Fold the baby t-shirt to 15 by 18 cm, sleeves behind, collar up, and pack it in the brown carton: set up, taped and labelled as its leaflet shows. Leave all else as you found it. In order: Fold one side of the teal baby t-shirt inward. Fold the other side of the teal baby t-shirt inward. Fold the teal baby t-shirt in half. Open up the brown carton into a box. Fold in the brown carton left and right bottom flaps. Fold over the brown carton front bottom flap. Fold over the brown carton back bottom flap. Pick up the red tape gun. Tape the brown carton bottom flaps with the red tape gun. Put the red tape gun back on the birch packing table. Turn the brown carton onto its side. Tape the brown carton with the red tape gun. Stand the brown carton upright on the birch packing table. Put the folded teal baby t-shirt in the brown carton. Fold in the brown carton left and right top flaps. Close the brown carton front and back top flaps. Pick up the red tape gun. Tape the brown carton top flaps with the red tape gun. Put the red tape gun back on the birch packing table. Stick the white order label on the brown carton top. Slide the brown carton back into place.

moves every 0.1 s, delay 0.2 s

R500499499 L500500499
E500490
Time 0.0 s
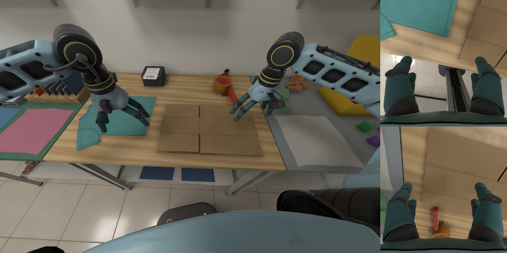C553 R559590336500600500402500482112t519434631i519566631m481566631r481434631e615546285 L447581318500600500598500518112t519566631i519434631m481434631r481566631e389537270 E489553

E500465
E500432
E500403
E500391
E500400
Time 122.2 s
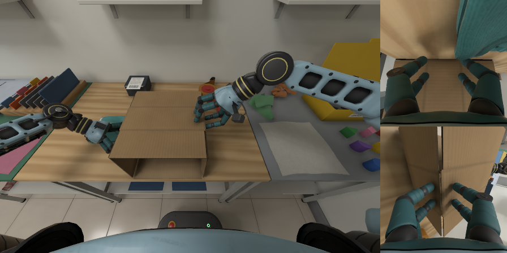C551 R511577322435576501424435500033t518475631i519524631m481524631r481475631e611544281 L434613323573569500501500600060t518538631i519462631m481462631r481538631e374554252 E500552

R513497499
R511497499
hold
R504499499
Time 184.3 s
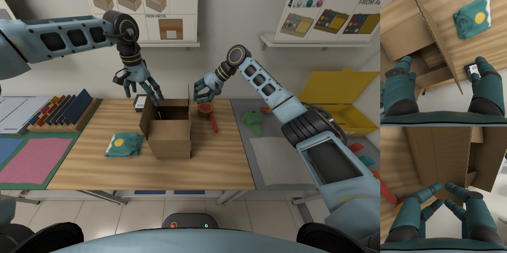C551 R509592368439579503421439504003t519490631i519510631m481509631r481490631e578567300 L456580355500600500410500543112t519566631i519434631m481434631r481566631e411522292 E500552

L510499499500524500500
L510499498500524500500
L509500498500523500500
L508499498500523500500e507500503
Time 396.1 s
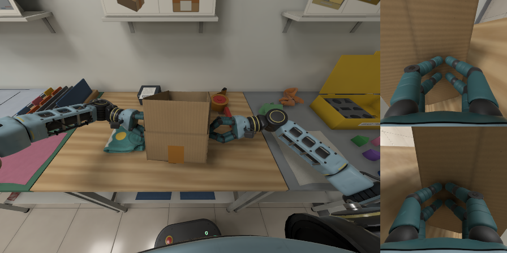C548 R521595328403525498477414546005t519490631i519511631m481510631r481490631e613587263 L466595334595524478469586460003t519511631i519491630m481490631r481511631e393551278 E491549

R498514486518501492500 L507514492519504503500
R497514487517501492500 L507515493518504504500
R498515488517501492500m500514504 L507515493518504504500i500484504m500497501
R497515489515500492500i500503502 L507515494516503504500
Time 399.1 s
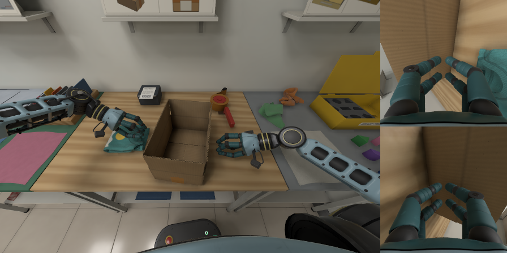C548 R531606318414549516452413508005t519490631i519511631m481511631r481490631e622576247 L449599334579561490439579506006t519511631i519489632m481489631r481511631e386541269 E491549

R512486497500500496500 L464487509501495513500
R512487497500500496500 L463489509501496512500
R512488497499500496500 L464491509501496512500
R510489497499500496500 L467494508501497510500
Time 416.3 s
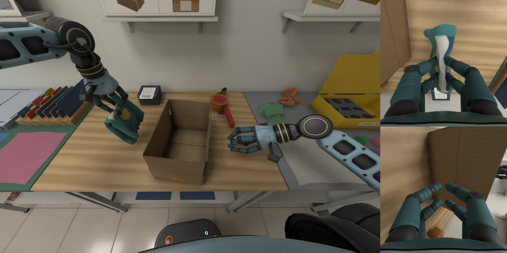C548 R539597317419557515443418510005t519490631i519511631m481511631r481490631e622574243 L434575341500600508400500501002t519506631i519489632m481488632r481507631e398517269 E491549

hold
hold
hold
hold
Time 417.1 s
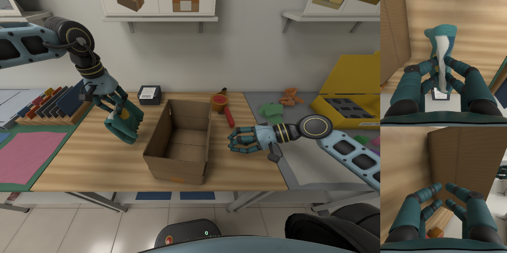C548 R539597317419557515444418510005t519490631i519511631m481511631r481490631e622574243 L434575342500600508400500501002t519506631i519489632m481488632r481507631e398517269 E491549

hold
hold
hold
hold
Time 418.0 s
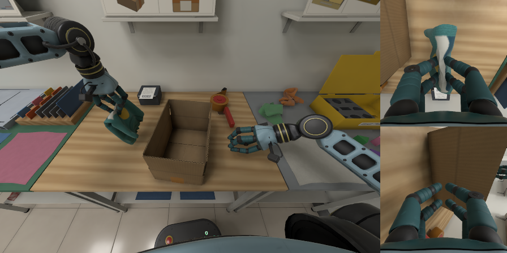C548 R539597317419557515443418510005t519490631i519511631m481511631r481490631e622574243 L434575341500600508400500501002t519506631i519489632m481488632r481507631e398517269 E491549

R500469498e500473502 L500469499e501473500
R500466499e501471502 L499466499e501471500
R500467499e500471502 L499468499500500500500e501471500
R499470499e500471502 L499470499e501472501
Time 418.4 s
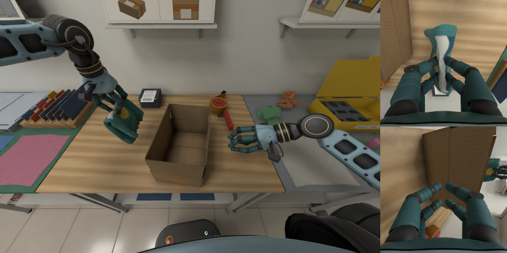C548 R540596317419557515443418510005t519490631i519511631m481511631r481490631e622575243 L434574341500600509400500500002t519506631i519489632m481488632r481507631e398517269 E491549

R499472499e500471501 L500472499e501472501
R499472499e500471501 L500471499e501472501
R500471499e500471501 L500471499e501472501
R500471499e500471501 L500471498e501472501
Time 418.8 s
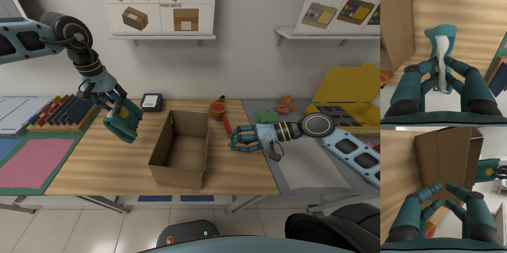C548 R539595317419557515443418510005t519490631i519511631m481511631r481490631e622575243 L434573341500600509400500500002t519506631i519489632m481488632r481507631e398516269 E491549

R500471498e500471501 L500472498e500472501
R500472498e500471501 L499473498e500472501
R499476498e500471501 L499476499e500473501
R499482499e500475501 L499482499e500478501
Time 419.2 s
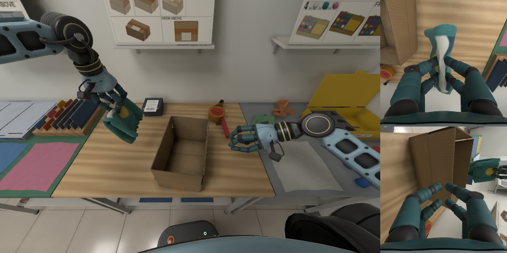C548 R540595317419557515443418510005t519490631i519511631m481511631r481490631e622575243 L434573341500600508400500500002t519506631i519489632m481488632r481507631e398516269 E491549

hold
hold
hold
hold
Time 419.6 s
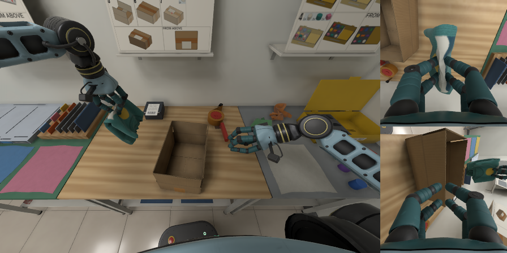C548 R539597317419557515444418510005t519490631i519511631m481511631r481490631e622574243 L434575341500600508400500500002t519506631i519489632m481488632r481507631e398516269 E491549

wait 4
L502497498500502500500
L504496496500505500500
L507494495500507501500
L508493494500508501500
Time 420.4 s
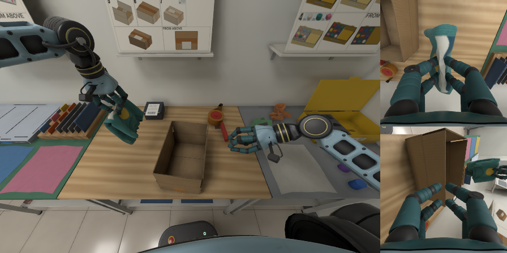C548 R539597317419557515443418510005t519490631i519511631m481511631r481490631e622574243 L434575341500600508400500501002t519506631i519489632m481488632r481507631e398516269 E491549

L510492494499510501500
L511491493499511501500
L513490493499512501500
L514490492499513501500
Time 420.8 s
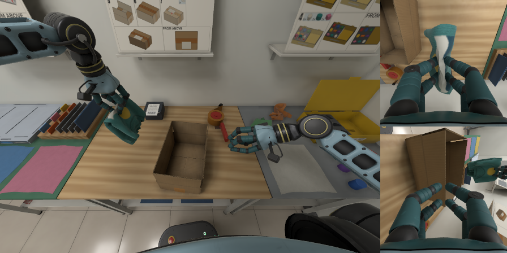C548 R539597317419557515444418510005t519490631i519511631m481511631r481490631e622574243 L436573340500600508400499509002t519506631i519489632m481488632r481507631e399515269 E491549

L515490492499514501500
L516489491499515501500
L517490491499517501500
L518491490499518501500
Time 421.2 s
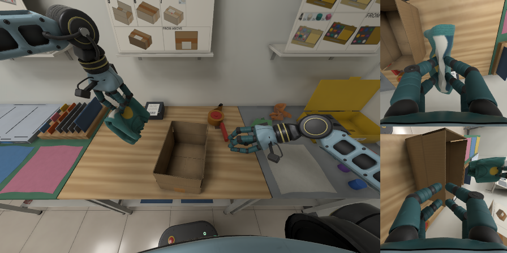C548 R539597317419557515444418510005t519490631i519511631m481511631r481490631e622574243 L441570338500600507403498523002t519506631i519489632m481488632r481507631e400514269 E491549

L520492489499519501500
L520494489499519501500
L521496489499519501500
L521497489498519501500
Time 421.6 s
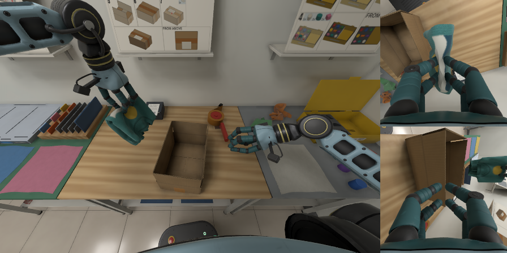C548 R539597317419557515444418510005t519490631i519511631m481511631r481490631e622574243 L447567335500600506409497542001t519506631i519489632m481488632r481507631e402513270 E491549

L522498490498520501500
L522498490498520501500
L522499490499520501500
L522498489499520501500e511496505
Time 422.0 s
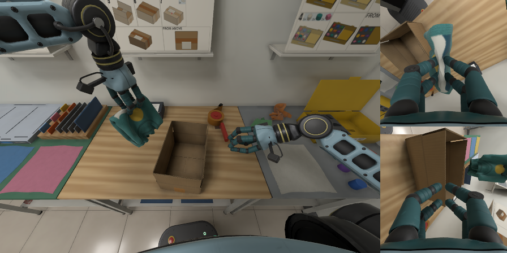C548 R539597317419557515444418510005t519490631i519511631m481511631r481490631e622574243 L454566332499600504420497560001t519506631i519489632m481488632r481507631e404512272 E491549

L522498489499520501500
L522498489499520501500
L522499490499519501500
L522499490499519502500
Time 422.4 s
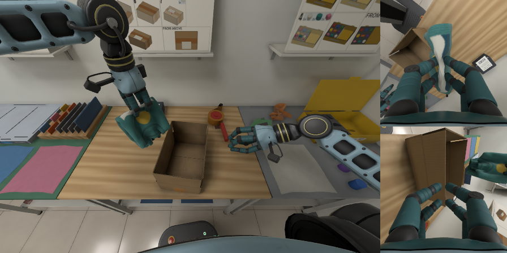C548 R539597317419557515443418510005t519490631i519511631m481511631r481490631e622574243 L461565329499600503436497577001t519506631i519489632m481488632r481507631e407511273 E491549

L522499490499519501500
L523499489499520501500
L523499488499520501500
L524499488499520501500
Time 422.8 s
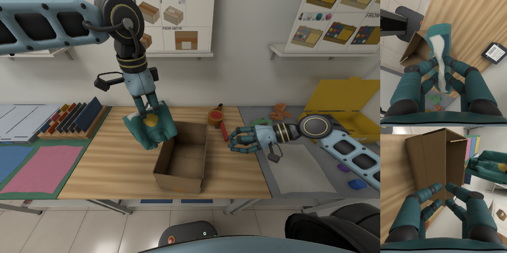C548 R539597317419557515444418510005t519490631i519511631m481511631r481490631e622574243 L469565326497600502454497589001t519506631i519489632m481488632r481507631e411511276 E491549

L524499488499519501500
L524500488499519501500
L523501488499518501500
L522502488499517501500
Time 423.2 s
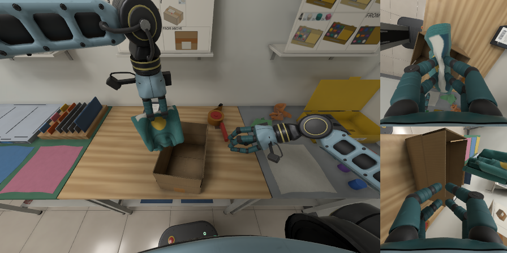C548 R539597317419557515444418510005t519490631i519511631m481511631r481490631e622574243 L477565323496600502475497597001t519506631i519489632m481489632r481507631e416511278 E491549

L521504488499516501500
L520505488499515501500
L518506488499513501500
L517505489499512501500
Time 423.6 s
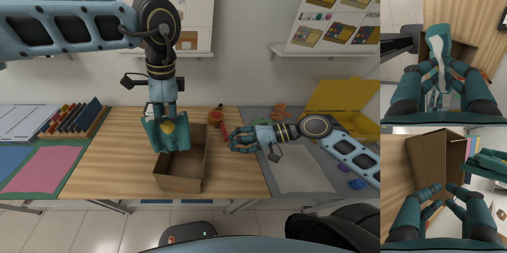C548 R539597317419557515444418510005t519490631i519511631m481511631r481490631e622574243 L484566319495600502494498600001t519506631i519489632m481489632r481507631e420511280 E491549

L515505490499511500500
L514505491499510500500
L512505492499509500500
L511504493500508500500
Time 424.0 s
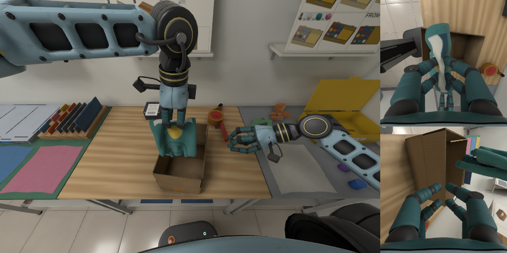C548 R539597317419557515444418510005t519490631i519511631m481511631r481490631e622574243 L490568316494600501508499600001t519506631i519489632m481488632r481507631e425511282 E491549

hold
L503501496500503500500
hold
hold
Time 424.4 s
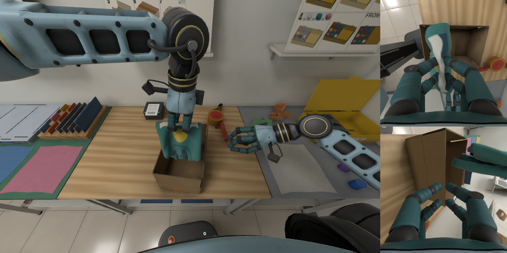C548 R539597317419557515444418510005t519490631i519511631m481511631r481490631e622574243 L494569314494600501517500598001t519506631i519489632m481489632r481507631e427512283 E491549

L499499499
hold
hold
hold
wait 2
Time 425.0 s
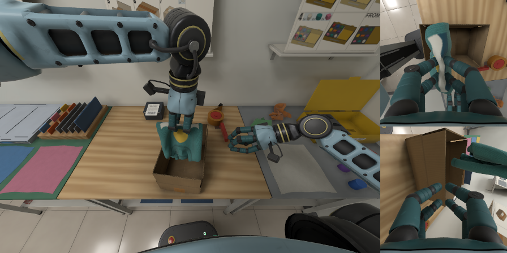C548 R539597317419557515444418510005t519490631i519511631m481511631r481490631e622574243 L495569314494600501518500598001t519506631i519489632m481488632r481507631e427512283 E491549

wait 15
L499502497
L499505496
L498508496
L498509495
L498510495
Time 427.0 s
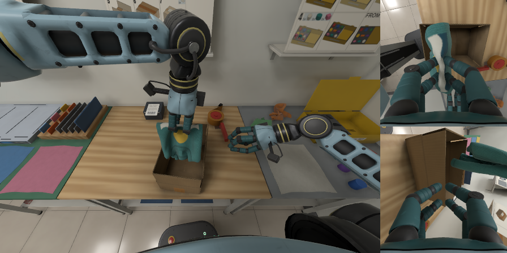C548 R539597317419557515444418510005t519490631i519511631m481511631r481490631e622574243 L495570314494600501518500598001t519506631i519489632m481489632r481507631e427512283 E491549

L498511494
L498513494
L498515493e500500501
L498516493e500501501
